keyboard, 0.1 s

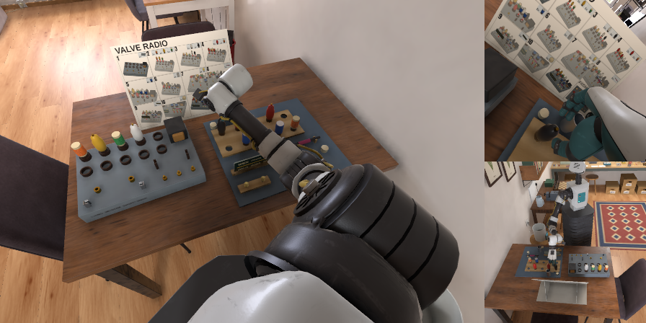R -64 579 632, 0 100 0, -40 0 92, 37, tips 15 20 124, 24 72 126, 6 73 125, -10 40 66, -22 39 59. Base. Head -49 53. Camera 698, 2 81 59, 100 -2 0

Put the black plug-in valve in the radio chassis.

> a1 f8
